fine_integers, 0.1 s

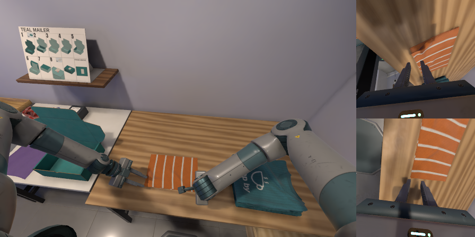R 406 -53 890, 31 1 -95, 94 10 31, 34. L 399 242 886, 10 -58 -81, 97 -11 20, 34. Base. Head 8 45. Camera 136 13 1660, 70 10 -71, 14 -99 0
40606,-5331,88954,19356,21543,3219,3438,39889,24170,88639,19657,16449,-4271,3402,0,0,0,1400,7853

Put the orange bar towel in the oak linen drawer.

40628,-4838,88980,18851,21795,3178,4138,40417,23424,89032,19820,16156,-4439,4102,-10,1,2,1393,7853
